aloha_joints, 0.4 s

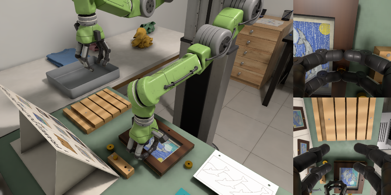R joints -7 -21 87 48 118 151 -55, 479 -145 260, -1 0 -100, -100 1 1, 38, tips 18 -27 146, 18 27 146, -18 27 146, -18 -27 147. L joints -6 -2 50 34 150 99 -24, 520 148 37, 0 0 -100, 100 0 0, 0, tips 19 9 130, 18 -6 130, -18 -8 129, -18 7 129. Torso joints 810. Base. Camera 866 480 610, -60 -56 -58, -68 73 0
[-0.110, -0.033, 0.879, 0.597, 2.612, 1.737, -0.425, 0.00, 0.019, 0.009, 0.130, 0.018, -0.006, 0.130, -0.018, -0.008, 0.129, -0.018, 0.007, 0.129, -0.129, -0.366, 1.514, 0.835, 2.052, 2.635, -0.957, 0.30, 0.018, -0.027, 0.146, 0.018, 0.027, 0.146, -0.018, 0.027, 0.146, -0.018, -0.027, 0.147, 0.810, 0.000, 0.000, 0.000]

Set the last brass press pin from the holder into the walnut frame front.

[-0.140, 0.131, 0.792, 0.517, 2.607, 1.737, -0.394, 0.18, 0.019, 0.019, 0.130, 0.018, -0.019, 0.130, -0.018, -0.021, 0.130, -0.018, 0.021, 0.130, -0.129, -0.368, 1.515, 0.836, 2.052, 2.635, -0.958, 0.30, 0.018, -0.027, 0.146, 0.018, 0.027, 0.146, -0.018, 0.027, 0.146, -0.018, -0.027, 0.147, 0.810, 0.000, 0.000, 0.000]
